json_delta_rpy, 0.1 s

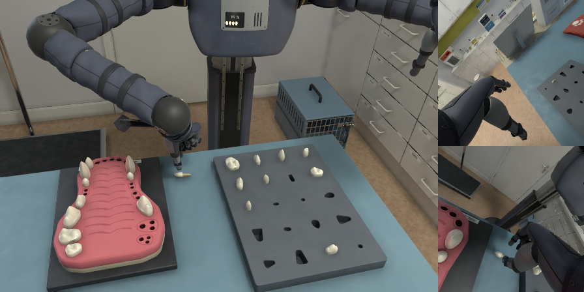R 406 -180 58, 1 7 -100, -100 9 0, 14, tips 15 26 125, 15 68 125, 7 43 75, -10 40 66, -21 39 59. L 546 274 324, 0 0 -100, -100 0 0, 96, tips 15 12 123, 21 -106 124, 4 -106 125, -13 -107 122, -28 -104 102. Base. Camera 1133 -159 682, -77 8 -63, 8 100 2

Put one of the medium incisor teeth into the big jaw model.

{"right": {"position": {"x": 0.2, "y": 0.2, "z": -2.3}, "index": {"index_x": 0.5, "index_y": -1.4, "index_z": -0.6}}}
